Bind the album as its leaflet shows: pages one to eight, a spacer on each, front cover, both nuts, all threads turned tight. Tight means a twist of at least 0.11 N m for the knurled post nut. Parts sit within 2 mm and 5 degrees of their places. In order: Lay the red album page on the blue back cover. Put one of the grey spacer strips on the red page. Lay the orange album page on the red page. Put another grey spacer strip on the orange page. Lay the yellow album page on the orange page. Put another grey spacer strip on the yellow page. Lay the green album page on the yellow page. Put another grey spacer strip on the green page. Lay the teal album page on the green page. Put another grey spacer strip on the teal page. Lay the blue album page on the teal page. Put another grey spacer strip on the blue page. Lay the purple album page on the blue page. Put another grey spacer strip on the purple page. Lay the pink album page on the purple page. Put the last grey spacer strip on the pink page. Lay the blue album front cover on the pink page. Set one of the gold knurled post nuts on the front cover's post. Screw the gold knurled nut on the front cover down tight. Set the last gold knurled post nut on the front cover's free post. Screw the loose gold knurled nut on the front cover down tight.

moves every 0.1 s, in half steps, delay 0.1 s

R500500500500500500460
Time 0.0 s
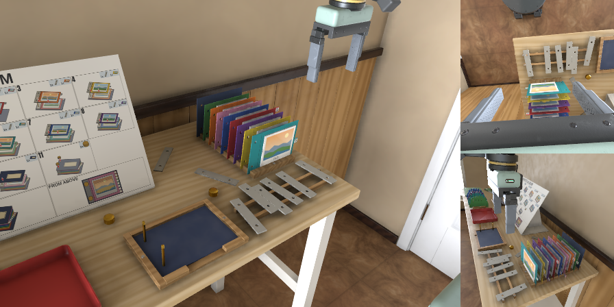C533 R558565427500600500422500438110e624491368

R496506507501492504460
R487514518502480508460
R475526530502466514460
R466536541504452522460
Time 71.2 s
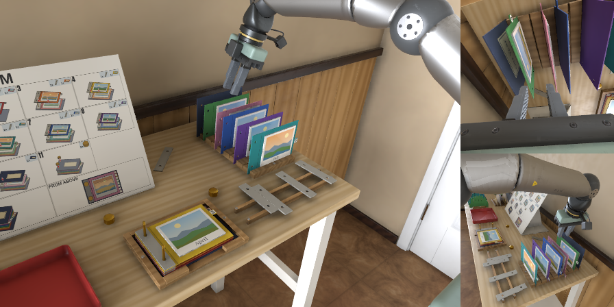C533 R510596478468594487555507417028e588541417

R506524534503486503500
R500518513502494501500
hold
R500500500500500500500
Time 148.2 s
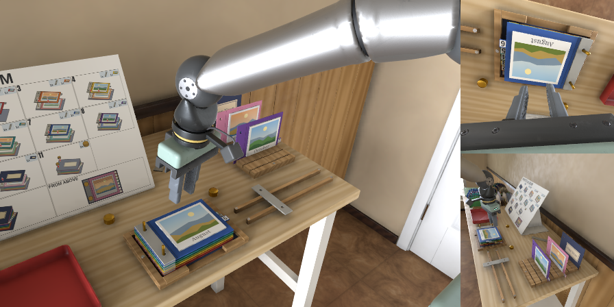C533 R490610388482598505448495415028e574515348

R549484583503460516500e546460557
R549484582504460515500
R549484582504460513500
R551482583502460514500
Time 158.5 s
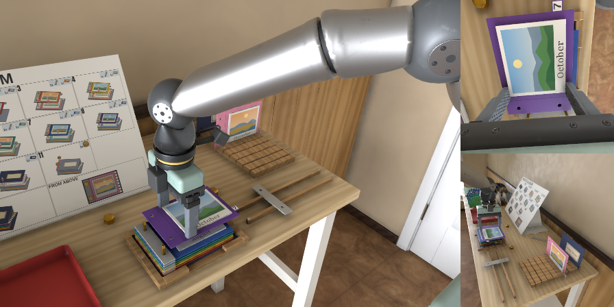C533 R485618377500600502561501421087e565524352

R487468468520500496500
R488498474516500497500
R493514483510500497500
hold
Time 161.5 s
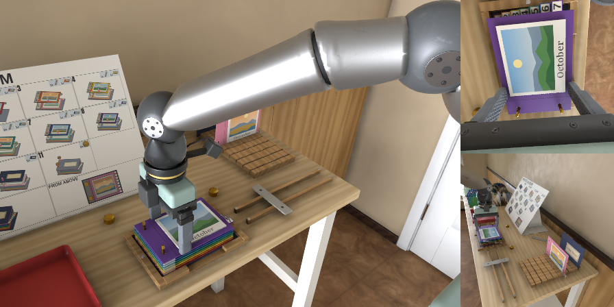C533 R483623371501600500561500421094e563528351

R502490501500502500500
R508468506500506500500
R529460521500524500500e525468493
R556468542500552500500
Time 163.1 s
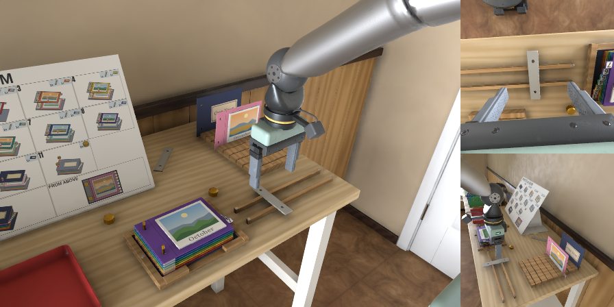C533 R533617407499600500421499439094e584507353

hold
R499500498
hold
hold
R500518500500500500460
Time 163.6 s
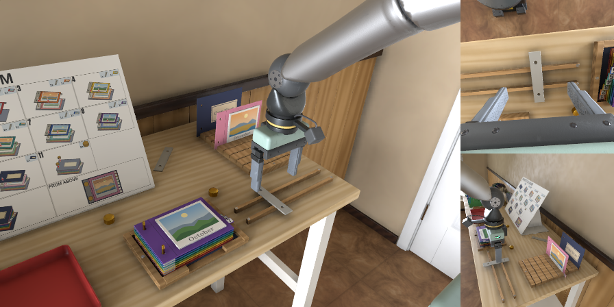C533 R533618407500600500421500439094e583507353

R500536500500500500460
R498548501500498500460e473522502
R501548502502498499469
R500538500
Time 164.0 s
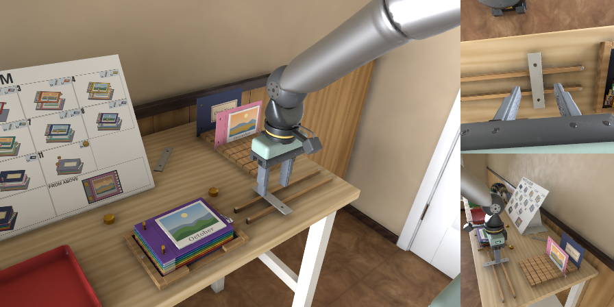C533 R533626407500600500421500439038e578511354

R500522500
R500510500
hold
hold
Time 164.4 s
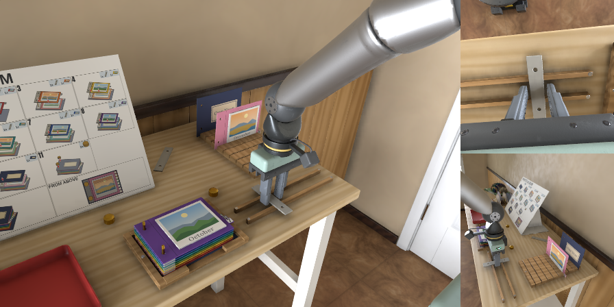C533 R533631408500600500421500439030e577513355

R500500500500500500496
hold
R500500500500500500496
hold
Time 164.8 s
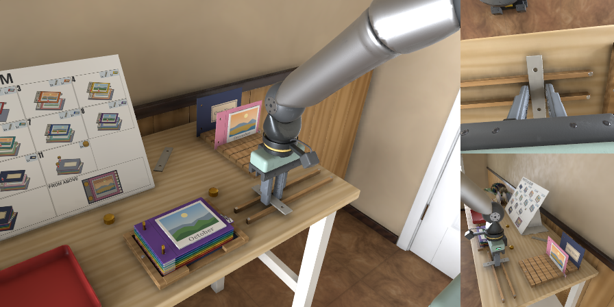C533 R533631408500600500421500439022e577512355

R500500500500500500496
hold
R500496500500500500496
R500476500
R494456495500500500505
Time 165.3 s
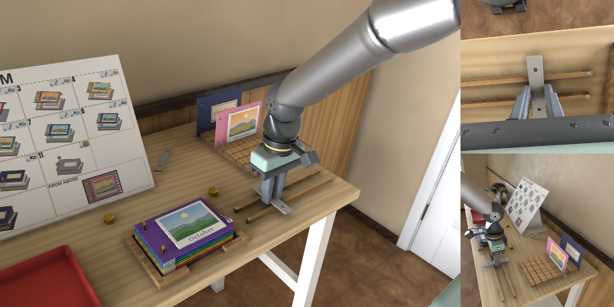C533 R533628408500600501421500439021e578511354

R473446479
R450446463502500499500
R430464447504500499500
R420484440
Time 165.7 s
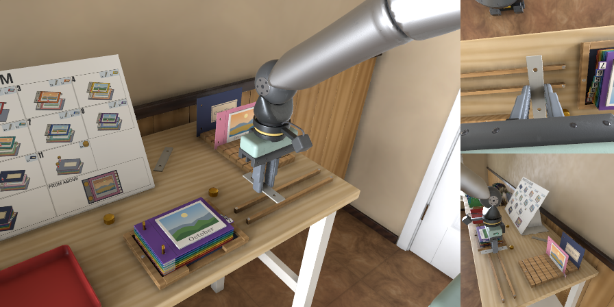C533 R523618400500600502421501439021e580510348

R415496437504500499500e468532461
R415496437e465534460
R417494437502500501500e467536464
R417494439502500501500
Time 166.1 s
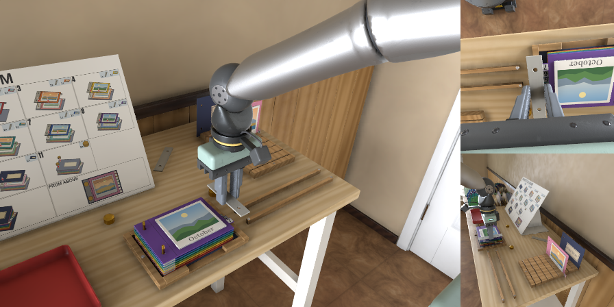C533 R504616386501600504421503439021e572517340

R417494437504500501500
R415494437
R417496439504500501500
R422498441
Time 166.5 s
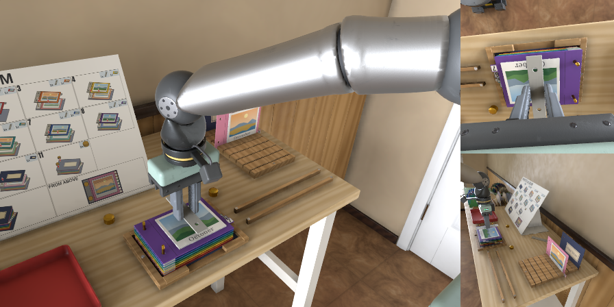C533 R485615373501600508421506439021e564528335

R443506456
R466516477500500500500
R485514490
hold
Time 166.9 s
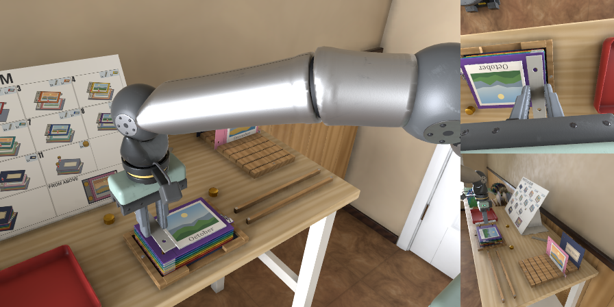C533 R477617366502600508421506439021e559536334

hold
hold
hold
R500506500
R500512500
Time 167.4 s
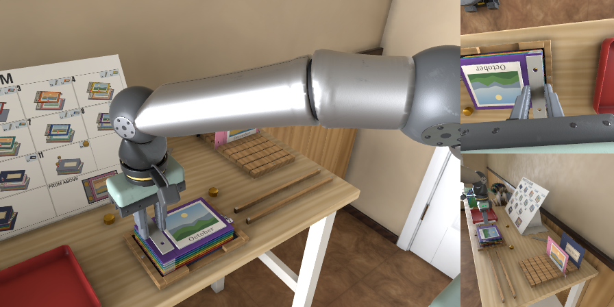C533 R477617366501600508421506439021e559536334

R500516500
R500516500
R500514500
R502514499
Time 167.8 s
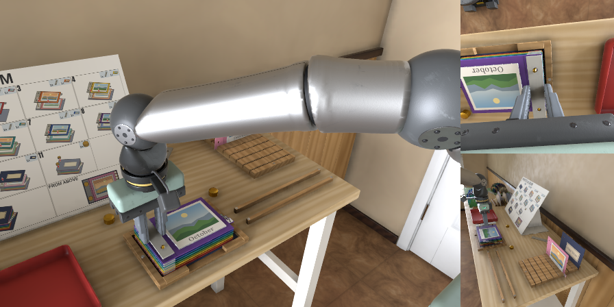C533 R477620366501600508421506439021e558537335

R500514500496498501500
R500512500494498502500
R501512502494500500500
R501510502494500500500
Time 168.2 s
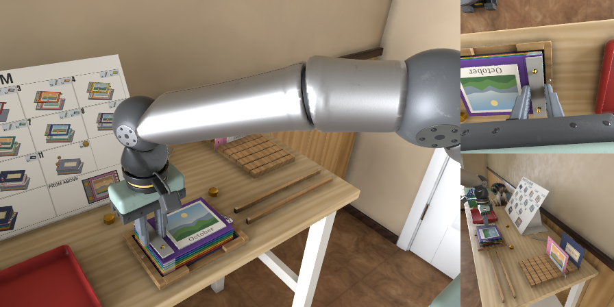C533 R477622366501600505421504438021e558537336

R500504500492500500500
R500504500494500500500
hold
R500502500498500501500
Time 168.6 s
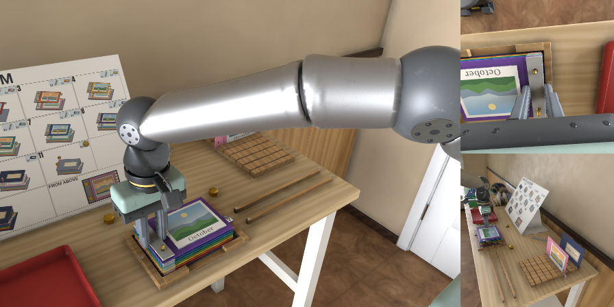C533 R477623366500600501421501438021e558537338

hold
hold
R501496502502500499500
R501492502506500500500
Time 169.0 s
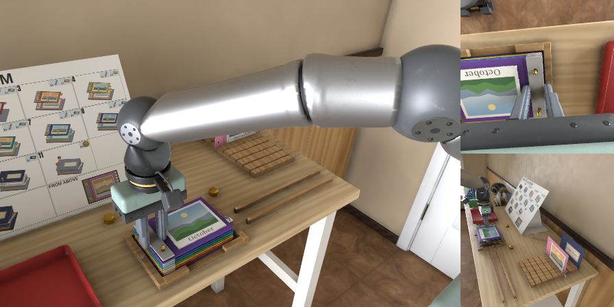C533 R477623366500600501421500438021e558536337

R500486500509500504500
R499484498509500504500
R500486500509500504500e508494477
R501488502509500504500
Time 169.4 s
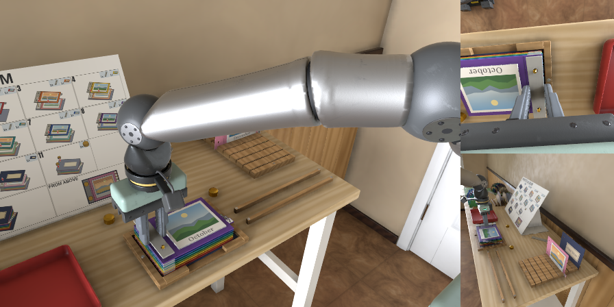C533 R477620366498600507421503438021e560535333

R501486498509500502500
R500488500509500502500
R500494500
hold
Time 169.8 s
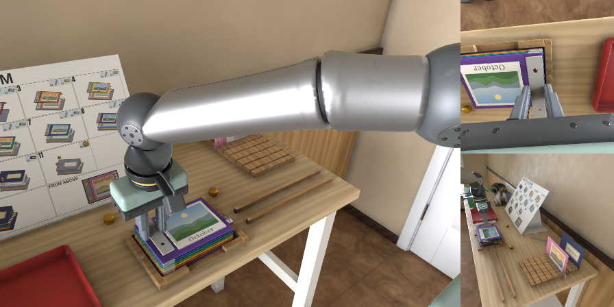C533 R477618366496599514421505438021e561533330

hold
hold
R500506500
R499512498
R499516498
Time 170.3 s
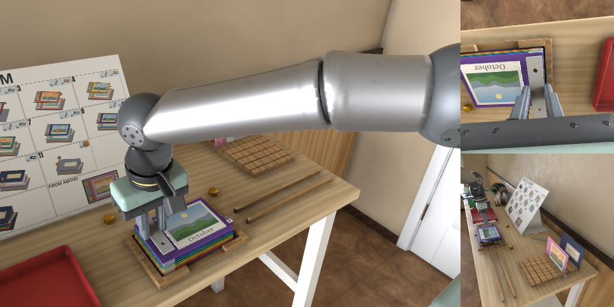C533 R477618366496599514421505438021e561534330

R500516500
R500516500
R500514500498500501500
R500510500496500501500
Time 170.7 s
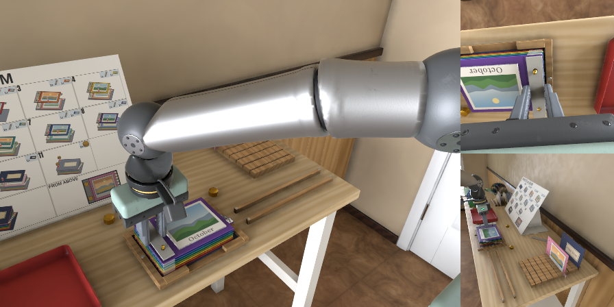C533 R477622366496599514421505438021e560535330

R500506500492500500500
R500504500492500500500
R500504500492500500500
R499504498494500500500
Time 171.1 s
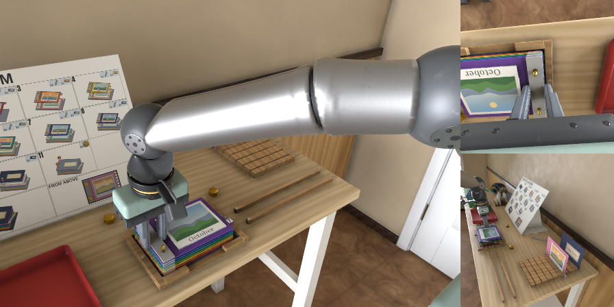C533 R477623366495600509421502438021e560535333

R500504500494500502500
hold
hold
hold
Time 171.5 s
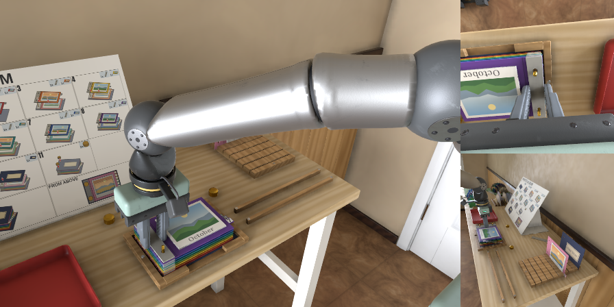C533 R477623366494600505421499438021e560534334

R500500500
hold
hold
hold
R500500500500500500510
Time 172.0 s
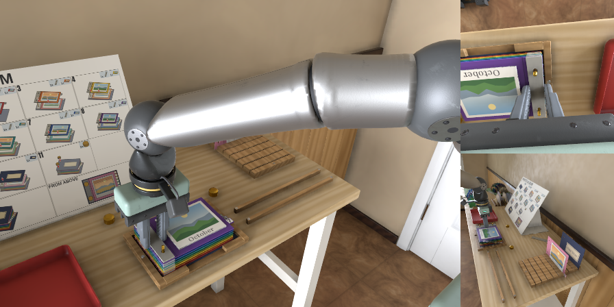C533 R477623366494600505421499438021e560534334

R500500500500500500507
R500502500
hold
R501494502
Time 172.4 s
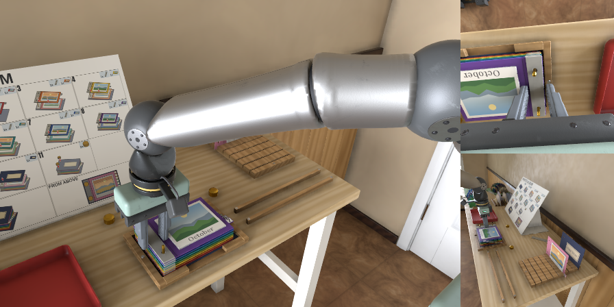C533 R477623366495600505421499438028e560534334

R501474504
R508456519501494502500
R518454549502480508500
R529462577503468512500
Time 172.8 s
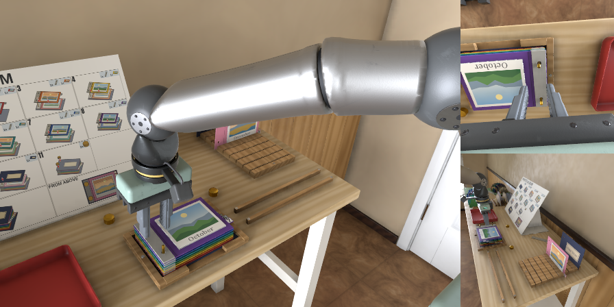C533 R479616371492599506426497433028e564528337

R535472592502464514500
R536482596502462514500
R539484597504462513500
R538484595504462515500e535464563
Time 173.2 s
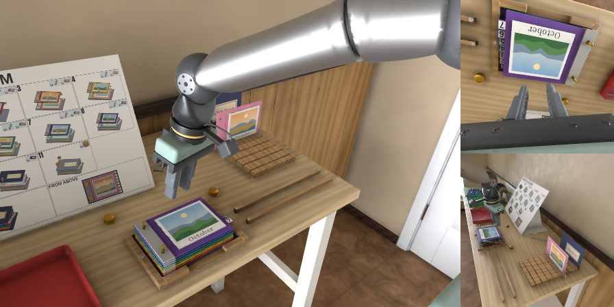C533 R487611392480598504449493414028e572517350

R538484595503460516500e534470565
R538484595504460513500e533476572
R538482595504462513500e535482575
R538482595504462515500e535488575
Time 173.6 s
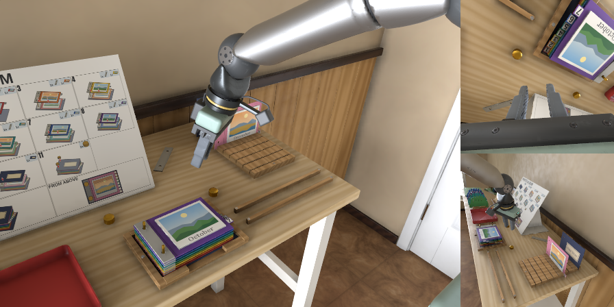C533 R496607413468595498477491403028e580512366

R538484595503460516500e533496576
R538484593502460514500
R538484593504460513500
R540484593504460515500
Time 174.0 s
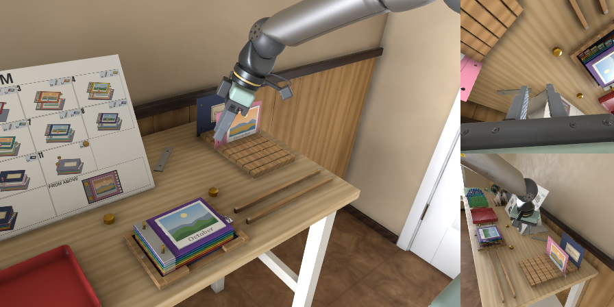C533 R504603434460591490509493401028e586512382

R540484595503462516500
R540484595503462516500
R540484593504460515500
R540484593504462513500
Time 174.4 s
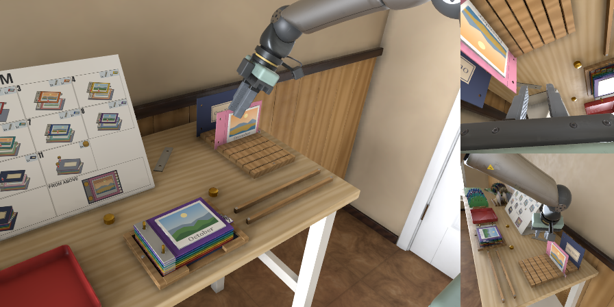C533 R513599455454586479538498408028e592518400

R540486593504462513500
R534496580502466514500
R520514553501476510500
R508522527502486506500
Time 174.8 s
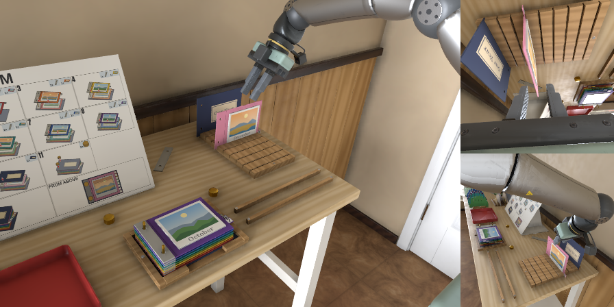C533 R520599472452582469560504420028e595531415

R501514510
hold
hold
hold
R492512494500500500485
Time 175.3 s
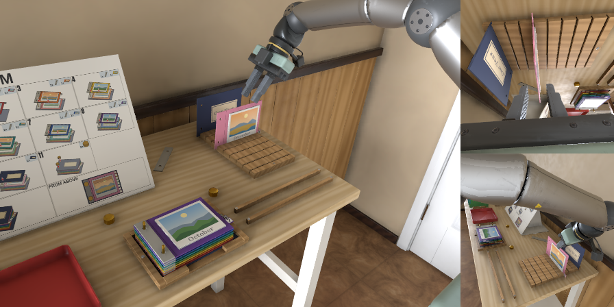C533 R521601473452582468562505421028e595533417

R484524488
R481534485e482508495
R482534487
R482532489
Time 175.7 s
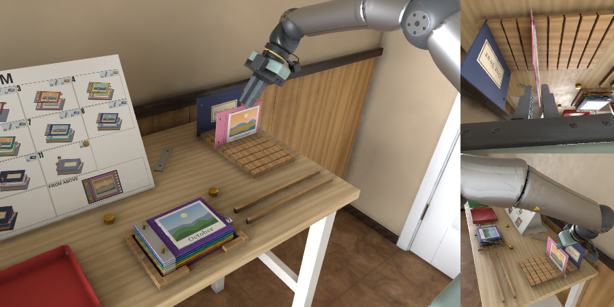C533 R517606470452582468562505422013e592535416

R485526490
R490514495
R498504499
hold
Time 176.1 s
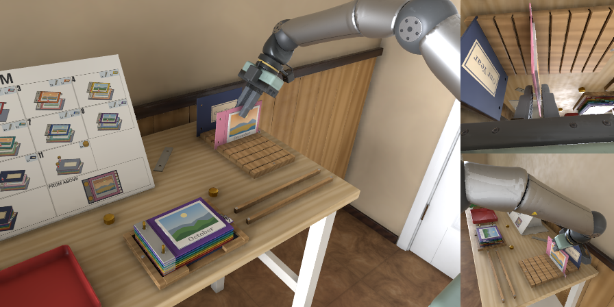C533 R515611469452582468562505422013e591536416

hold
R500500500500500500487
hold
hold
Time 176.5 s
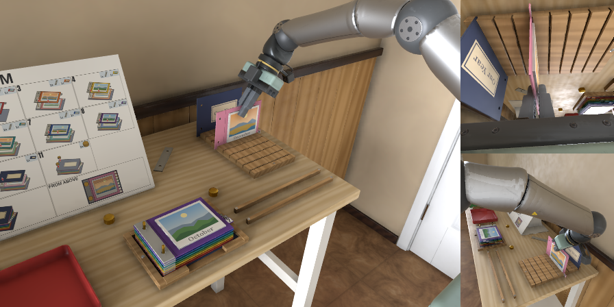C533 R515611469453582467562505422004e591536416

hold
R498496501
R492482494
R481466485
R454464465
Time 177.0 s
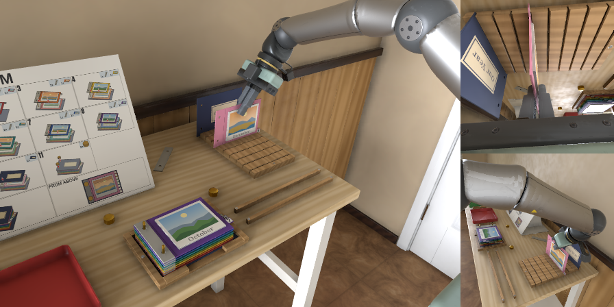C533 R513607467453582468562505422004e591534415

R434472446
R423478435
R421478436
R421480436
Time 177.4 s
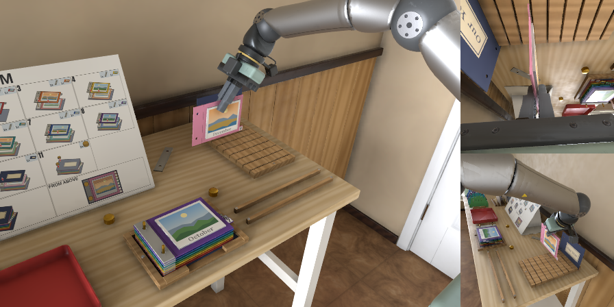C533 R497601454452582468562505422004e584533408

R427480436
R455478432495500497500e475490464
R491480428490500493500
R535484427482500487500
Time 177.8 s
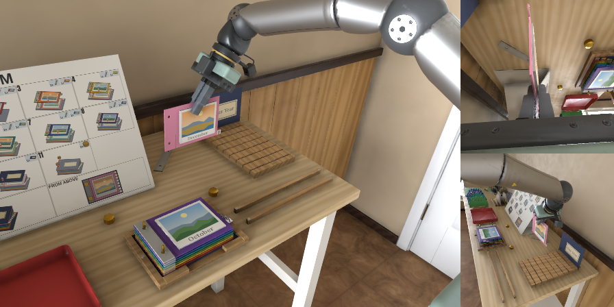C533 R487597439455582465562501421004e579530400

R564492425475500480500
R560498414470500475500
R544502400465500473500
R529504394464498471500
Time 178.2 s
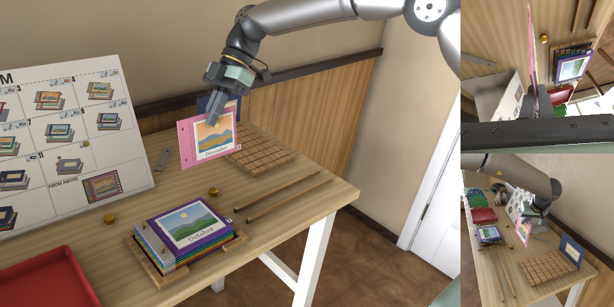C533 R498596419468579447559473424004e583522395

R521504392464498471500
R508506391464500471500e478510481
R496508395465500473500e470520484
R471512406470498477500e460536491
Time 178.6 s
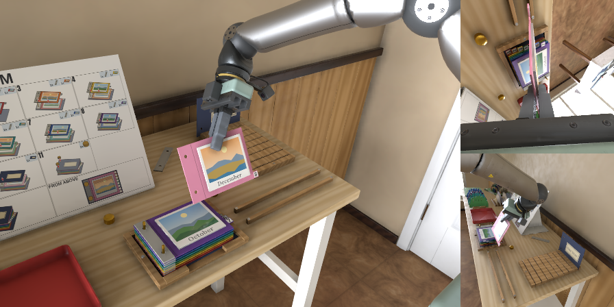C533 R500597396484567428550442435004e579524391

R450516423476500482500e453548495
R453528447484500488500
R468536470492500494500
R482534489
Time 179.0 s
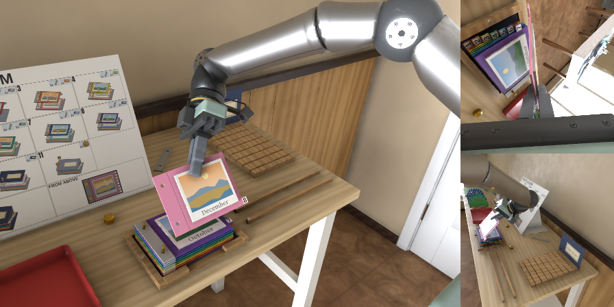C533 R491603383491559419544430444004e570534391

R493528496498500501500
R500516500
hold
R500500500
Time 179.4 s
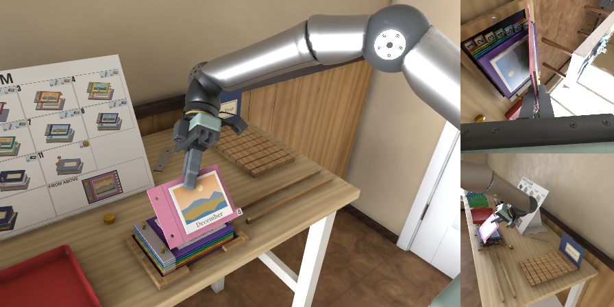C533 R490607383491558419544429444004e569536391

hold
R500500500500500500540
R500500500500500500540
R500500500500500500540
R500500500500500500540
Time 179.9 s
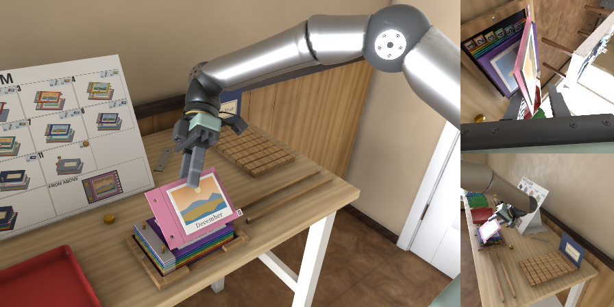C533 R490607383491558419544429444044e568536391

R500500500500500500540
R500500500500500500537
hold
hold
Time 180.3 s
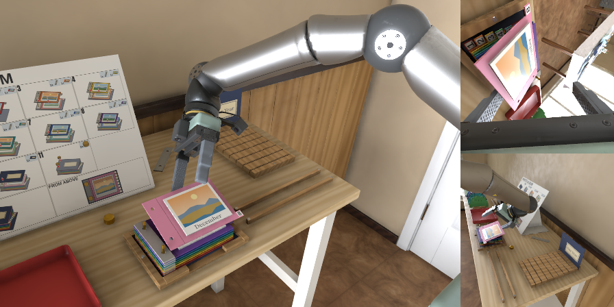C533 R490607383491558419544429444110e568536391

R500502500
R499512502
R497522505
R493524510
R487516514502500499500
